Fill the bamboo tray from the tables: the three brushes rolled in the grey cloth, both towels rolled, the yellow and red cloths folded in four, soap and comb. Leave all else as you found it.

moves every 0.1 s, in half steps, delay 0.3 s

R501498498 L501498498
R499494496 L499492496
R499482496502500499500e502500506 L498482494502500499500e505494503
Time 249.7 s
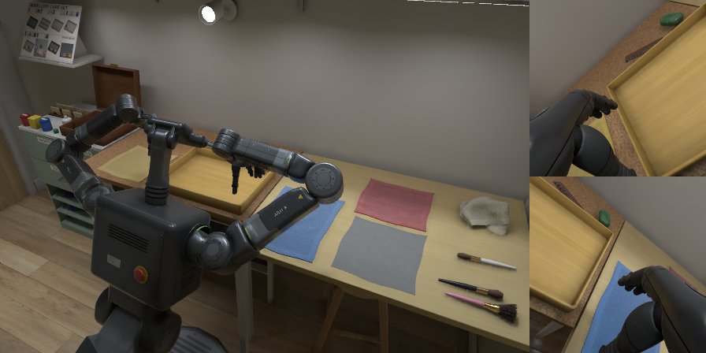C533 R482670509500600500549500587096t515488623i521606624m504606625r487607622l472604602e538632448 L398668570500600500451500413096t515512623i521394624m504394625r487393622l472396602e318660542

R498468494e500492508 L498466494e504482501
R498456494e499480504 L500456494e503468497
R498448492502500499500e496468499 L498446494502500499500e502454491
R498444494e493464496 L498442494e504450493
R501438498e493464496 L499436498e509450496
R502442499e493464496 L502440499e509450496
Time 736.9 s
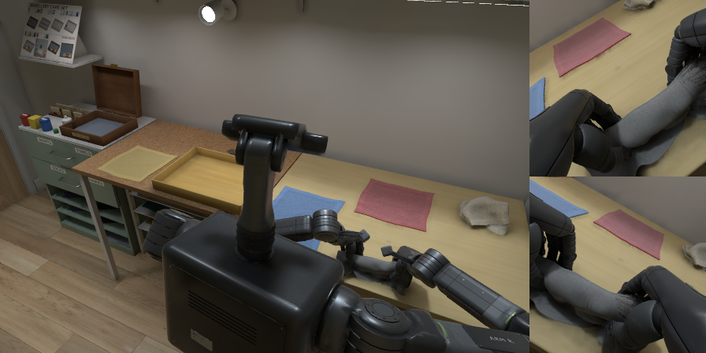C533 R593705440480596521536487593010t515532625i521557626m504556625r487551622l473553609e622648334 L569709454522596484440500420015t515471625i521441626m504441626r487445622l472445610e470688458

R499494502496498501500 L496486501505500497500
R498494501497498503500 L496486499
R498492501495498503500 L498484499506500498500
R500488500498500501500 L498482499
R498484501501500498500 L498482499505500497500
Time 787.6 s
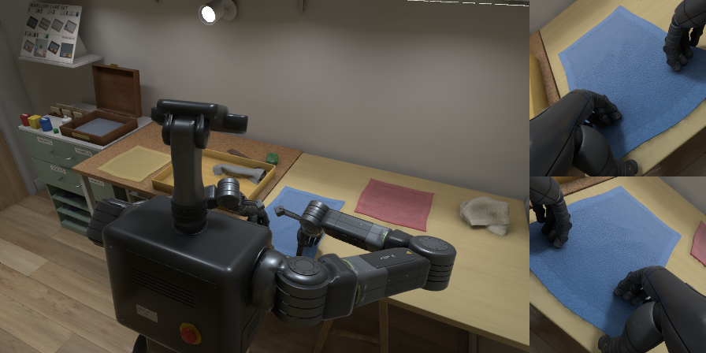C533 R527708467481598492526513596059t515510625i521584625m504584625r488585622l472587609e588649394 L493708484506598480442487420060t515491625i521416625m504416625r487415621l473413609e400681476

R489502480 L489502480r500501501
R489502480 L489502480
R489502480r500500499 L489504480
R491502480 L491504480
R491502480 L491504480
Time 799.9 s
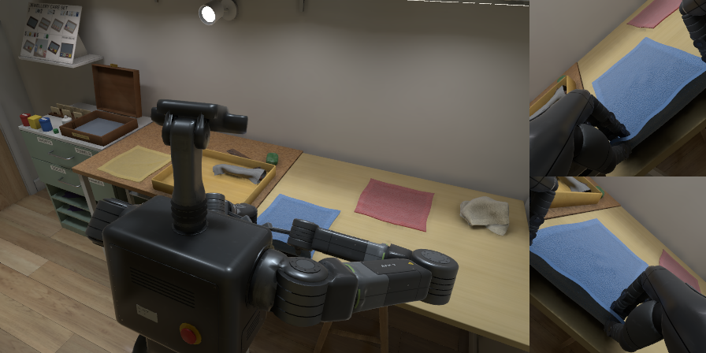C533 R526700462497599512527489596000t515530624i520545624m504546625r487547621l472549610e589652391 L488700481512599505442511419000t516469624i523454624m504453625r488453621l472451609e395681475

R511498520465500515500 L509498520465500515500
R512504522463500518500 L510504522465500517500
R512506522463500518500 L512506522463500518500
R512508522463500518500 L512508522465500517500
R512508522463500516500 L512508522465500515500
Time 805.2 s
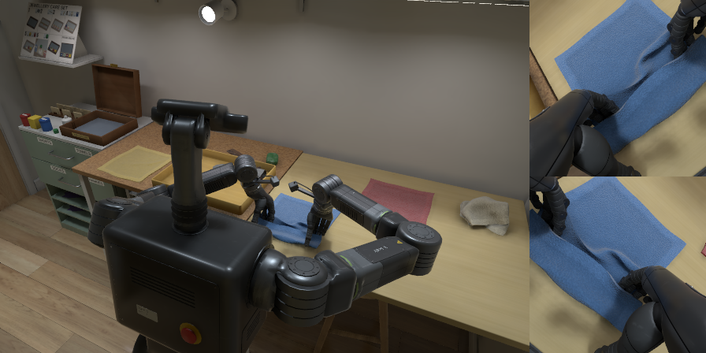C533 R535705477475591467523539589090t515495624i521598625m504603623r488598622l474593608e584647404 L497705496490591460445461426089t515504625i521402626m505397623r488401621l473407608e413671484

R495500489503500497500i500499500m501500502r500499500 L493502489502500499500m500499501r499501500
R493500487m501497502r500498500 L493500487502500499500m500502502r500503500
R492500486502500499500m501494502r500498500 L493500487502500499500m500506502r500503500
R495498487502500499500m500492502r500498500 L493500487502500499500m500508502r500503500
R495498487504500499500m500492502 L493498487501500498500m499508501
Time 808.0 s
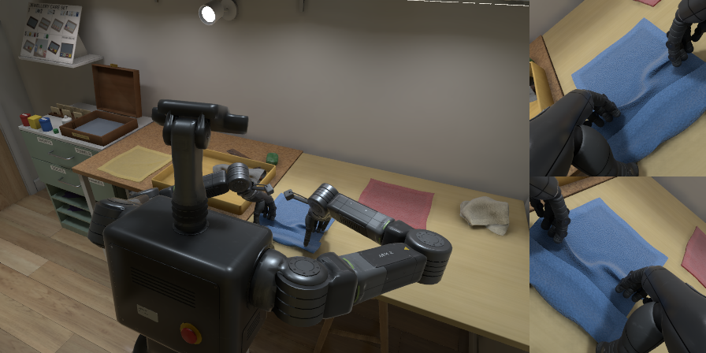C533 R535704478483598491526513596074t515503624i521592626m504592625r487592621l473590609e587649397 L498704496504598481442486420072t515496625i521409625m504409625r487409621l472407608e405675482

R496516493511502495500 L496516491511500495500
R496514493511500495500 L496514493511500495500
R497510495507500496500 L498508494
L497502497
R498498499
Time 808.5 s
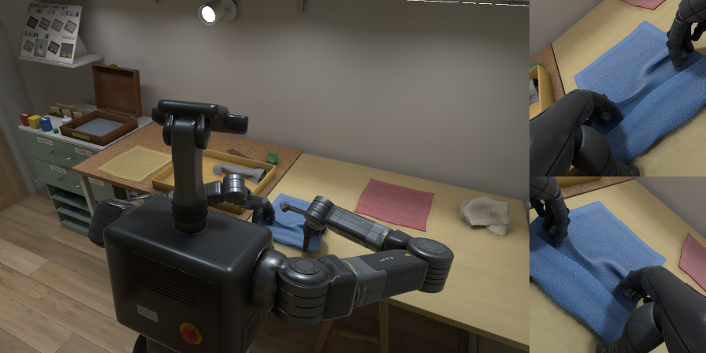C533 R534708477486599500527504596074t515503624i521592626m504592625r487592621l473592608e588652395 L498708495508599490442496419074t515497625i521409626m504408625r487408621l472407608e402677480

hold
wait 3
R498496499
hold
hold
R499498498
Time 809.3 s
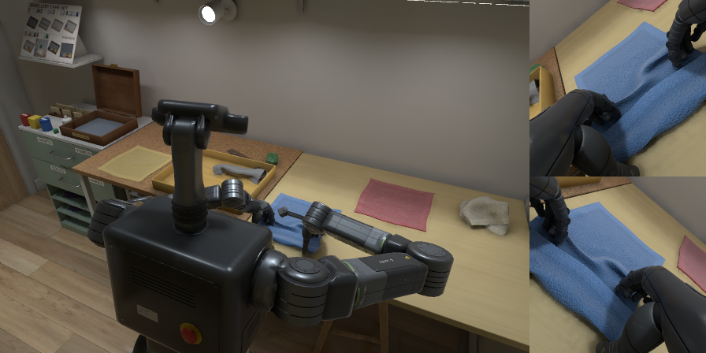C533 R534709477488599503527500596074t515503624i521592626m504592625r487592621l473592608e588653394 L498709494510599492441499419074t515497625i521409626m504408625r487408621l472407608e401678479

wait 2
R499500498502500499500t500507500i500495500m500494500r500494500l500494501 L498500499504500499500t500496500i500505500m500506500r500506500l501505501
R499502498503500497500t500513500i500490500m500489500r500488500l500488501 L497502497506500498500t500490500i500510500m500511500r500512500l501511501
R497506497505500497500t500513500i500489500m500488500r500488500l500489500 L499506496505500497500t500489500i500511500m500512500r500513500l500511501
R497506497505500497500t500512500i500489500m500488500r500488500 L499506496505500497500t500490500i500511500m500512500r500512500l500512500
R497504497506500498500t500510500i500488500m500488500r500489500l500494499 Lt500490500i500512500m500512500r500511500l500506500
Rt500501500i500499500m500499500r500496500l500498500 L497502497502500499500t500491500i500505500m500507500r500505500l500505500
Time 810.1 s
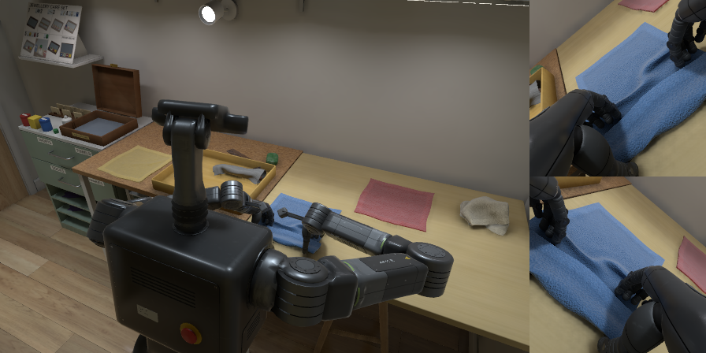C533 R533709476490599505527498596055t515513624i521583626m504582625r487582621l473580610e588654394 L497709494511599495441502419057t515490625i521417626m504417625r487418621l473417609e400679478

R499500496t500508499i500495499m500498500r500496500l500496500 L497502497t500492500i500506500m500505500r500505500l500505500
R498500494500500500500t501515497i500492498m500496499r500496500l500496500 L497502495502500499500t500497500m500503500r500502500
Rt501517496i500490498 Lt500498499m500502500r500505500l500506500
R497500497t501513497i500492499m500494499r500496500l500496500 L497502495t501491498i500507499m500504500r500506500l500506500
R497500497502500499500t500508498i500494499m500495499r500496500l500495500 L497500495t501485496i500510498m500505499l500506500
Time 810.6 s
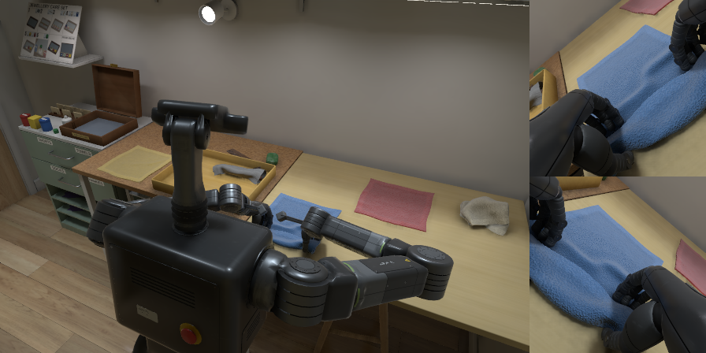C533 R533710476490599508527495596034t516525623i521573625m504574625r487572621l473574609e588655393 L497710494512599498442505419035t515478625i521428626m504427625r487429621l473426609e399680477

Rt500503500i500496500m500496500 L497500495500500500500t501487497i500508498
R497498495t499500501i500498500r500496500l500496500 L497500495t500494499m500504500r500503500l500503500
Rt499497502i500500501r500497500l500497500 L497500497502500499500t500501501i500501500r500504500l500503500
R497500495502500499500t499496502r500497500l500497500 L497500497t499504502i500500501m500501501
Rt500496502m500499501r500497500l500497500 L497500497r500503500l500502500
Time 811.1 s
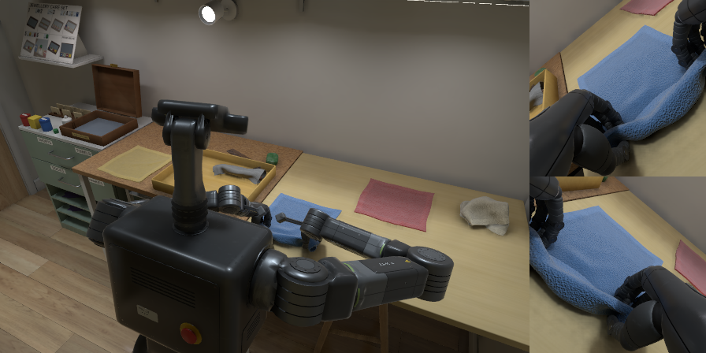C533 R533710476491599509527494596015t516536621i521565624m504568624r487567621l473568609e588655393 L497710493513599498442506419016t516466622i521437624m504432624r487434621l472433609e398680477

Rt500497501m500499501r500497500 L497500495m500501501r500503500l500502500
R497498497r500497500l500498500 Lt500501500i500501500m500502500l500503500
R497500497499500498500t500498500m500498500 L497500497500500500500t500501500r500503500
Rr500498500l500499500
R499500498m500499500
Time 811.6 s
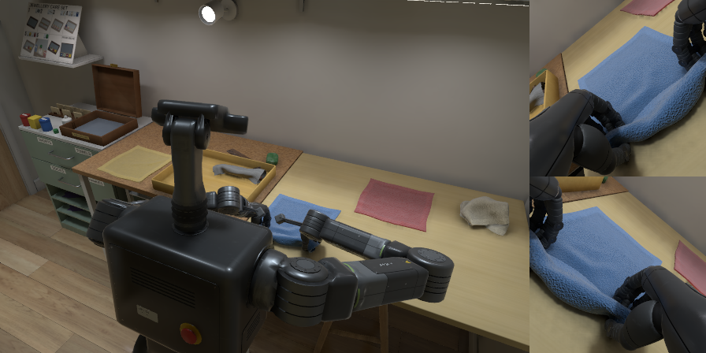C533 R532710475491599510527493596020t516531624i521566625m504567625r487562622l472564609e588656392 L496710493513599499441507419019t515470624i521436625m504434625r487439622l472437609e398680477

Rt500499500 Lt500501500
hold
Rt500503500i500498500m500499500 Lt500497500i500502500m500501500
R500500500t500508499i500496500m500498500 L498500501t500492499i500504499m500502500
R501498502t501511497i500494499m500497499 Lt501489497i500506498m500503499
Rt501510497m500496499r500499500l500499500 L499500502t501490497i500506498m500504499r500502500l500501500
R499498502t501508498i500494499r500498500l500498500 L499498504
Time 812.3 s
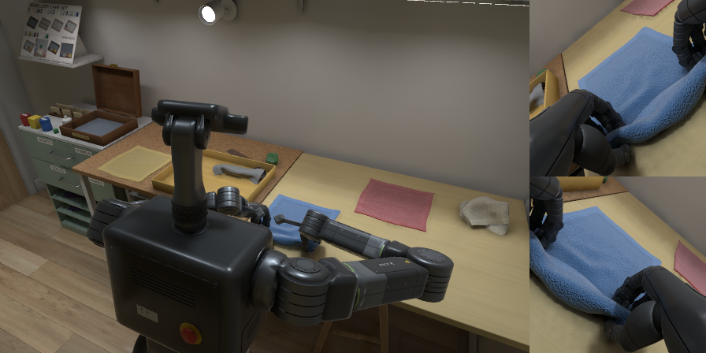C533 R532710475492599510527493596018t516532624i521564625m504565625r487561622l472563609e588656392 L496710492513599500441507419017t516469624i521438625m504436625r487440622l472439609e398680477

R499498502 Lm500502500
R499498502m500498500 L499498502l500501500
Rt501507498i500494498m500497500r500498500l500498500
R500498500r500498500 Lm500501500
Rt501508498r500498500 Lt500493498
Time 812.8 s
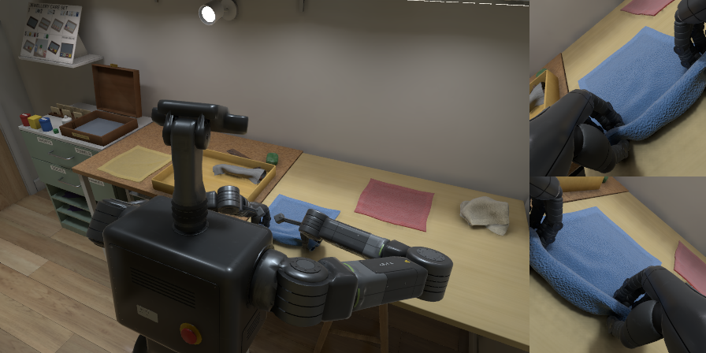C533 R532710476492599510527493596010t515536623i521562625m504562624r487560622l472561609e588656393 L496710493513599499441507419010t516464623i521440624m504439624r487443622l472440609e398680477

hold
Rm500498500l500499500 Li499505499
Ri499494499r500498499 Lr500501500l500501500
Lm500502500
Rt501508497i499493498m500497499l500499500
Ri500493498r500498500 Li500505499
Rl500499500 Lt500492498
Lr500501500
Li500506499m500502500l500501500
Ri499493498
R500498500491500504500 L501496502491498504500t500491497m500503499r500502500l500502500
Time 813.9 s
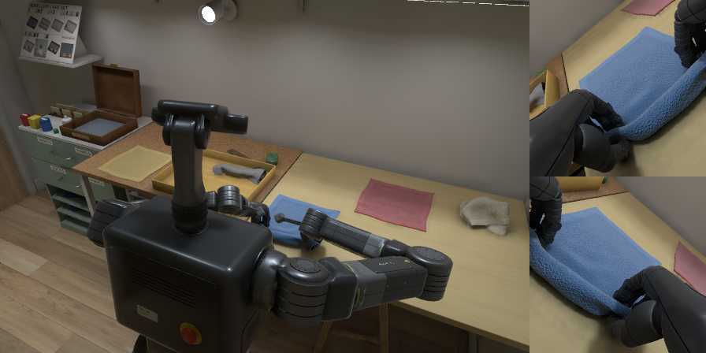C533 R532710476492599510527493596008t515537623i521561625m504559625r487557622l472558609e588656393 L496710493513599499441507419009t516464623i521441625m504440624r487443622l472441609e398680477

R503494505478500510500e499474519 L502492506478498512500i499507498m500503499
R508488508466500513500 L503488510469500516500
R509486510462500514500 L503486512466502519500e536468526
R506486509464500513500 L501486512465500517500
R506486509468500512500 L503488510469500516500t501490497m500502500r500501500
R506490509470500512500 L503492510473500515500
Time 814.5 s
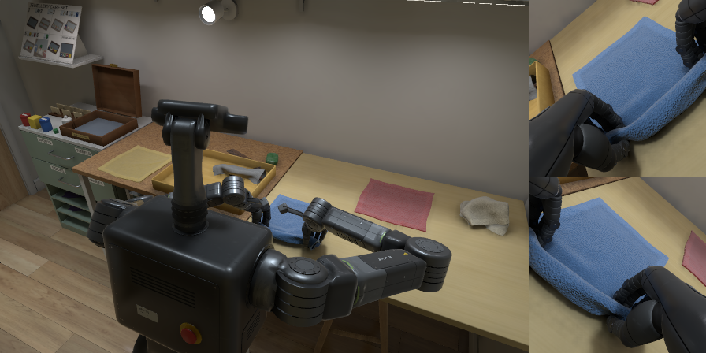C533 R533709476485599494526510596007t515537623i521560625m504559624r487556622l472557609e587652396 L497709494505599485442491419008t516465623i521442625m504441624r487445622l472443609e402678479

R506492509472500511500 L503492510475502515500l501501500
R506492509471500509500 L503492510475500515500t500489497m500502499
R506492509473500509500 L501494510472500513500i500507498r500501500
R507496511470500512500 L503496512471500516500
R509500510467500515500 L504500514469500516500m500503500l500501500
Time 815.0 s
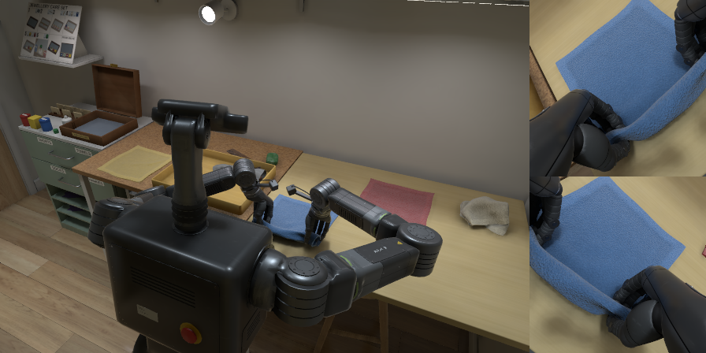C533 R534706478473590466523540589007t516537623i521560625m504559624r487556622l472557609e583648405 L497706496490591459445460426008t516465624i521442625m504442625r487446622l473444609e413671484

R509502512465500515500 L506502515465500517500
R509504512465500515500 L504504515463500518500t500488496r500501500
R507502511470500512500 L503502512471500514500i499508498m500503499l500501500
hold
Lr500501500
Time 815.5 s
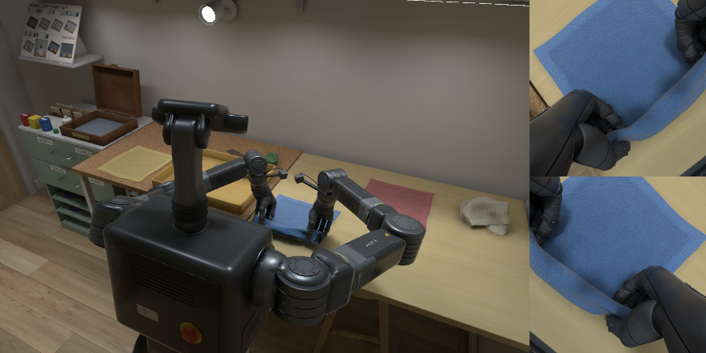C533 R535706480464576446517563576007t516537623i521560625m504559624r487556622l472557609e578648412 L498706498480576438452437439007t516465624i521442625m504443625r487447622l473445609e422668485

R501498496500500500500 Lt500487496
R501498498 Ll500501500
Lm500503499
Lr500501500
hold
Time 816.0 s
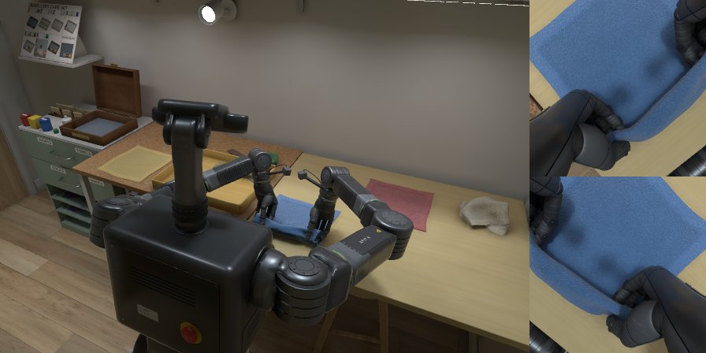C533 R535706481460568438514571569007t516537623i521560625m504559624r487556622l472557609e573649418 L499706499476568430455429446007t516465624i521443625m504443625r487448622l473446609e429666485

R501498498503500497500t500508498 L498498501502500499500t500488496
R502494501511500495500t500499500i500502500m500505501r500507501l499507501 L499496502511500495500t500497498i500499499m500495500r500492501l498492502
R505492503520500491500t499484502i500515501m500517502r500514501l499515502e520486482 L501492504520500491500t499513501i500484501m500484501r500481501l498479502
R505490505528500487500t499473501i500523500m500523501r500526500l500524501 L503490505528500489500t499524500i500474500m500479500r499470500l499474501
R503490505529500486500t499474501i500521500m500521500r501520499 L505490505530500488500t499526500i500475499m500477499r501477499l502476499
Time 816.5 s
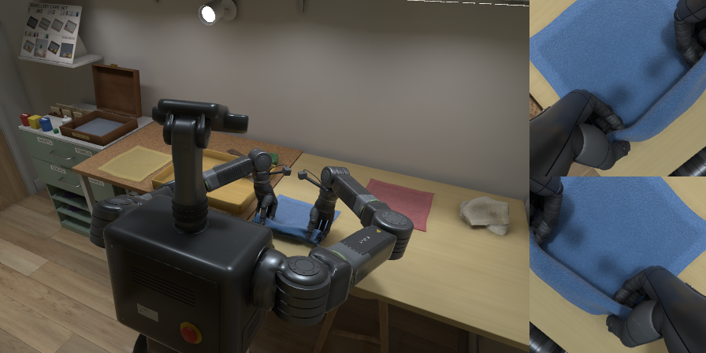C533 R535706481461569439514570570007t516537623i521560625m504559624r487556622l472558609e573649418 L499706499477568431455430446007t516465624i521443626m504444625r487449622l472447609e429666485

R502490506529500486500t500484500m500518499l501514498 L505492503529500486500t500517500i500486499m500485500r501487499
R504492507528500487500m500513499r500509499l501507498 L505494505528500487500t500507500m500492500r501491499l501492498
R504496509526500489500m500510499 L506496507526500487500
R504498509526500489500r500503500 L506496509524500488500m500498500r500496500e477502500
R506498509526500489500m500501500 L504498509524500488500m500499500r500499500e475502500
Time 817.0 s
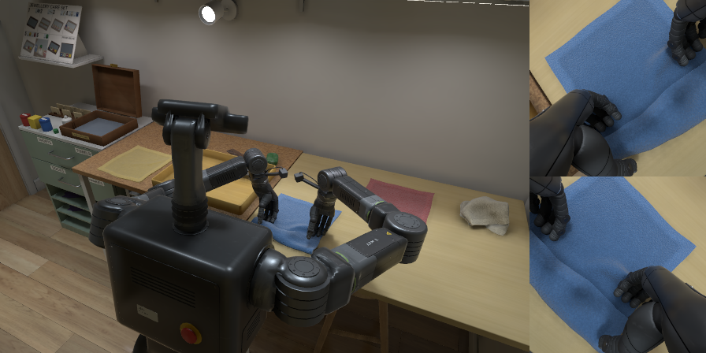C533 R537705483470586458522549584060t515510624i521584625m504586625r488582622l472585610e580646411 L500705501486586450448451430060t515491625i521415625m504417625r488418622l472415610e420668485

R504496509525500492500m500498501 L504498509524500488500
R506498509525502492500m500494501 L506500509524500488500r500501500
R506500509525502492500m500494501 L504500509524498488500
R506500507518500491500 L504498509518500489500
R503498505513500495500 L503498505513500493500
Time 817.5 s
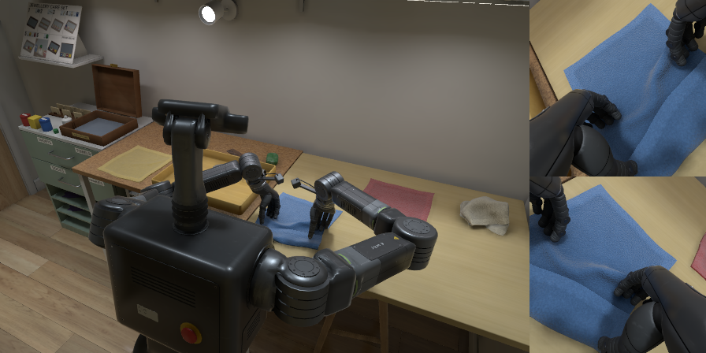C533 R539705487478595477525528593062t515509624i521584625m504589625r488585622l472586609e583646406 L503705504495595469443472423061t515491625i521415625m504415625r488415622l472414609e415670485

R502496506511500495500 L503498505509500496500
R503498505509500496500 L503498505509500496500
hold
R500498500502500499500
hold
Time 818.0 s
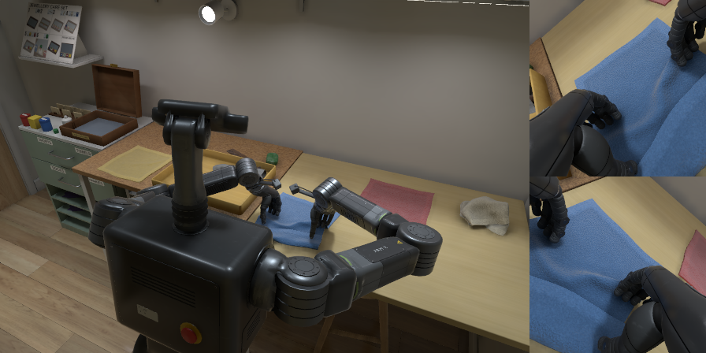C533 R540705489483598489527515595060t515509624i521584625m504585625r488585622l472586609e584647404 L504705507501598479442484420061t515491625i521415625m504415625r488415622l472413609e412671484

hold
Rt500502500i500497500m500497500r500497500l500496500 L497498495t500498500i500503500m500503500r500503500l501504500
R500496500502500499500t500508500i500492500m500492500r500492500l500490500 L494498493502500499500t500492500i500509500m500508500r500508500l501510500
Rt500512500i500488500m500488500r500488500l500487500 L494498491t500489500i500512500m500512500r500512500l500513500
R498498499502500499500t500511500i500488500m500488500r500488500l500487500 L494498491501498498500t500489500i500512500m500512500r500512500l500513500
R498498499502500499500t500511500i500488500m500488500r500488500l500493500 L493498489501498498500t500490500i500512500m500512500r500512500l500511500
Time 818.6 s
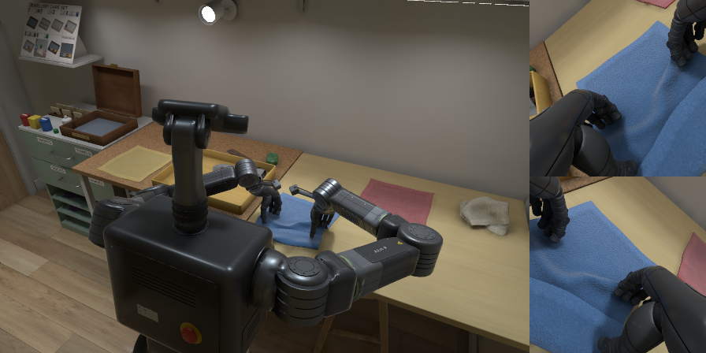C533 R541705489484598490527514595058t515510624i521583625m504583625r488584622l472584609e584648403 L504705507502598481442486420059t515491625i521417625m504417625r488417622l472416609e412671484

Rt500510500i500495500m500495500r500495500l500495500 L494498491t500490500i500505500m500505500r500506500l500506500
R498498501502500499500t500503500i500494500m500494500r500495500l500496500 L494498491502500499500t500496500i500505500m500505500r500506500l500503500
R498498499504500499500t500504500r500497500 L494498491t500495500i500503500m500503500
R498498499t500502499m500498499r500493500l500494500 L493498489502500499500t500497499m500502500
Rt500509498i500495499m500497499r500493500l500494500 L494496491t501491498i500505499m500503499
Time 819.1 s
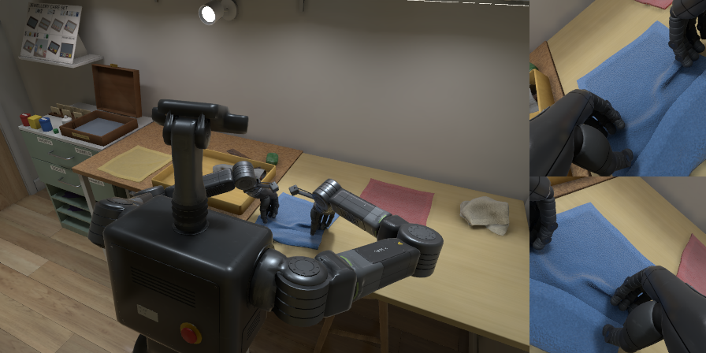C533 R541705490484598492527512596025t515527625i521567626m504567626r488568622l472569609e585648403 L503705505504598483442488419027t515474625i521433625m504432625r488433622l472433609e410672483

R498498499502500499500t500502500i500498500m500499500r500498500l500499500 L496496491501500498500t500497500i500501500m500501500
Ri500501500m500500501r500503500l501503500 L496498491t500500501
R498498499502500499500 L494498491501500498500t500503501
R499498498502500499500i500502500m500501500 L494498491502500499500i500499500
Rl500501500 L493498489504500499500
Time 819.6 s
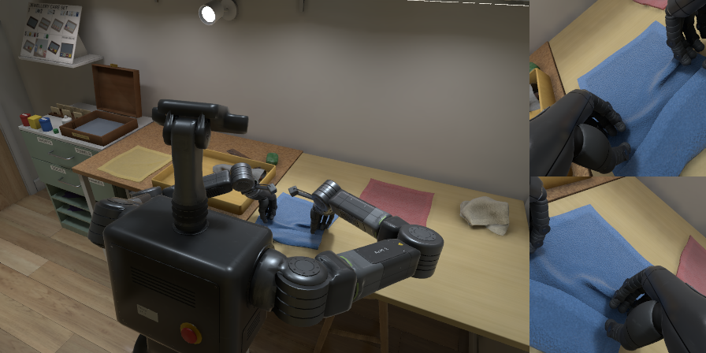C533 R540705490485599494527510596016t515531624i521562625m504563625r488562622l472563609e585648403 L502705503505599484442490419017t515468624i521437625m504436625r488435622l472433609e408673483

R500498500502500499500 L493498489
L494498491
R498498501502500499500 L496496491501500498500
R498498499502500499500 L496498491
R498498499504500499500 L494498491
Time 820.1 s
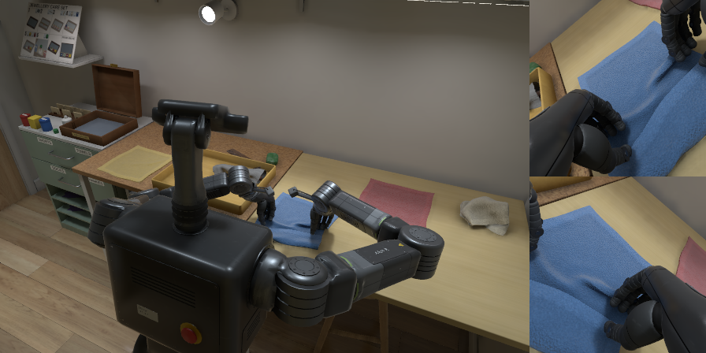C533 R540705490485599495527509596020t515530624i521564625m504565625r488565622l473567609e585648402 L500705501506599486442492419020t515471625i521436625m504435625r488436622l472433609e406674482

R499502498 L494504493
R499508498e500498500 L497510497
R499512498 L499512498
R500512500 L499512498
R499512498 L499512498
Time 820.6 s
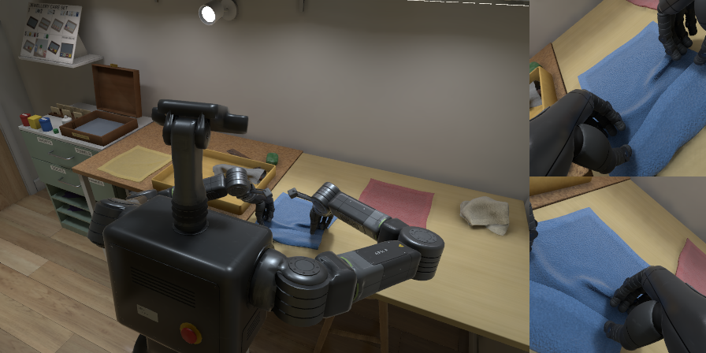C533 R540706490485599497527507596020t515529624i521564625m504565625r488565622l473567609e585649402 L499706499507599486442493419020t515471625i521436625m504435625r488436622l472433609e404675481

R499512498 L499512498
L499506498
hold
Lt500499500
Rr499500500
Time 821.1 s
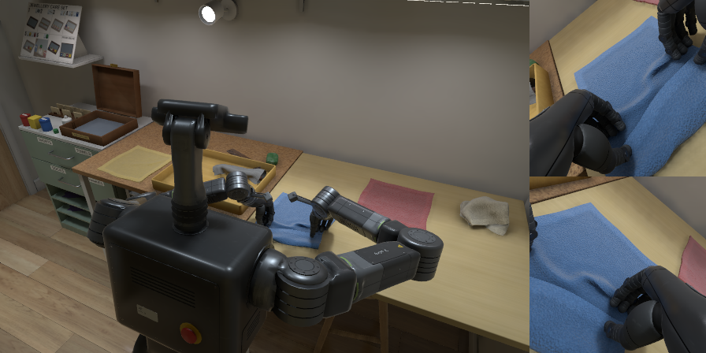C533 R540709490486599497527507596019t515530624i521564625m504564625r488565622l473567609e585650402 L499709499507599486442493419020t515471625i521436625m504436625r488436622l472433609e404676481

hold
R497500497t500499500
R496500491 L497500497m501500500r500499500
R492500486m499502501 Lt499499499
R491500482
R491500482 L499500496r499500499
R493502481 L497500497t499500500
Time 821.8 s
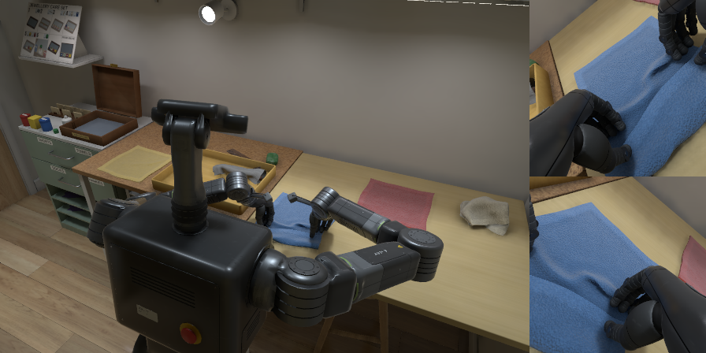C533 R540709489486599497527506596019t515530624i521564625m504564625r487565622l473567609e585650402 L499709499507599486442493419020t515471625i521436625m504436625r488435622l472433609e404676481

R493502481 L497500497
R491502482r501500500 L497500497t500501500m499500500
R491500482t499498500m501499500 Lr501500501
R491500482 L499500496
R494502485 L497500497t500502501m500499501
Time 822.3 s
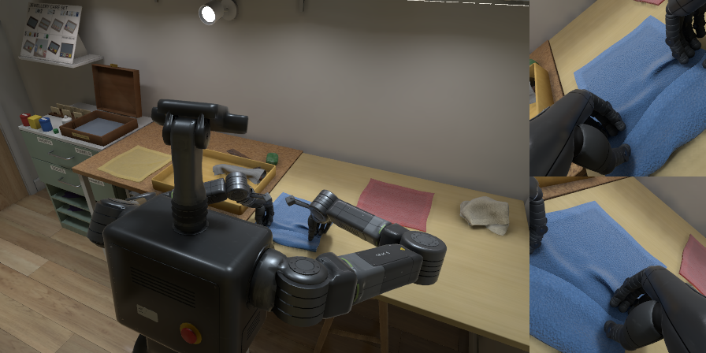C533 R538709486486599498527506596020t515530624i521564625m503565626r487565622l473567609e586650400 L499709499507599486442493419019t515470624i521436625m505436625r487435621l472433609e404676481

R496502491
hold
Rt500498501
Lr499500500
R499500496t500495501i500503500m500503500r500503500l500503500 Lt500504500i500497500m500497500r499497500l500498500
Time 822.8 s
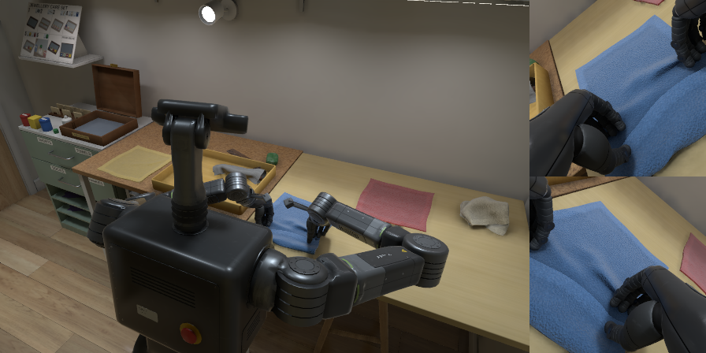C533 R537709483486599498527506596020t514529624i521564625m504565625r488565622l473567609e586651398 L499709499507599486442493419020t515471624i521436625m504436625r488435622l472433609e403676480

R498500494t501488500i500509500m500510500r500509500l500509500 L499500496t500511500i500492500m500490500r499491499l500492500
R498500492t501480500i500514500m500518500r500514500l500514500 L496500493502500499500t501518500i500486500m500482500r500485499l500487500
R498500492t501475498i500516500m500524499r500516500l500516500 L496500493t501524499i500484500m500475500r500478499l500484500
R498500492t500478498m499522499r500513500 L494500493t501521498i500488500m500477499r501480499
R498500492t500485498m499517499r499509500 L496500493t500516498m500482499r501485499
R496500493502500499500t499494500i500499500m500507501r499502500l500499500 L496500493r501492499
R496500493t500511502i500494500m500496502r500493500l500494500 L497500495502500499500t500496501i500504500m500500501r500506501l500504500
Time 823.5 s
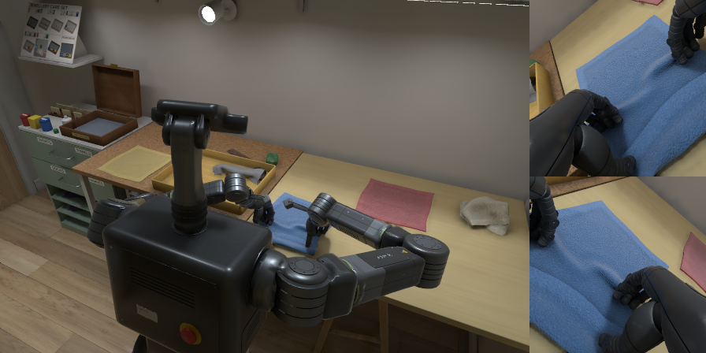C533 R537709482486599497527506596057t516509624i521580625m504581624r488580622l472583609e587651398 L498709498507599487442494419055t516490624i521421625m504418625r487417621l472418609e403676480

R498500492t500521501i500490499m500491501 L497500495t500483502i500508500m500508502r500513502
R497500490t501524500i500490499m500490500r500493500 L496500493t500476501i500511499m500511501
R497502490500500500500m500492499l500498500 L496500491r500508501
R496502491t500509499i500494500m500492500r500494500l500494500 L494502491500500500500t500487498i500507499m500508499r499507500l500504500
R496500491t500503499m500493500r500492500l500492500 L494502491t500495499i500505500m500508500r499509500l500508500
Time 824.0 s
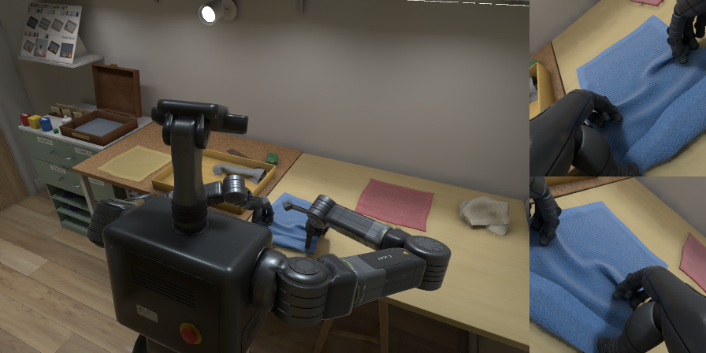C533 R536709481486599499527505596052t516513625i521576625m504585625r488579622l472580609e587651397 L497709496507599488442495419059t516491624i521422625m504412625r488416621l472419609e402677480

R497500490t499500500m500494501r500491500l500492500 L494500491t500499499i500504500m500507500r500509500l500509500
R498500492502500499500t500498500i500498500m500495500r500493500l500494500 L496500493500502500500t500502500m500506500r500508500l500507500
R498500492r500495500l500495500 L496500493t500503501r500506500l500505500
R496500491t500498500m500497500r500496500 L496500493502500499500t500503501m500502501
Rt499498501 Lr500503500l500503500
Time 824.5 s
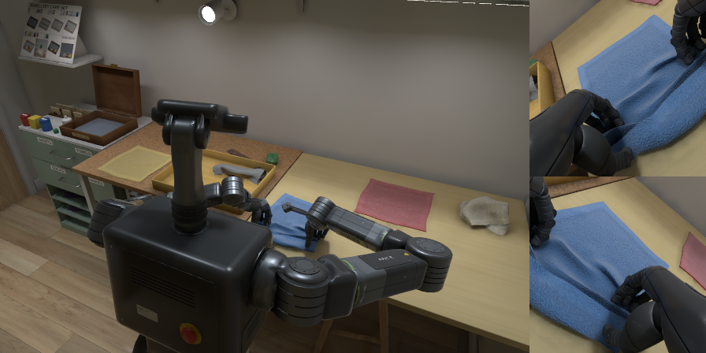C533 R536709479486599499527504596032t516524623i521568625m504574625r487569622l472570609e588652395 L496709495508599489442495419032t516476623i521432624m504425624r488429622l472428609e400677479

Rt499497501l500499500 L497500497i500501501m500501501r500503500
Rr500499500l500499500 Ll500502500
Rt500499500r500499500l500498500 Lm500501500
Ri500499501m500499501 Li500502500m500501500r500502500l501502500
R499494498i500500501l501500500 L499494498t499501500i500501500l501501500
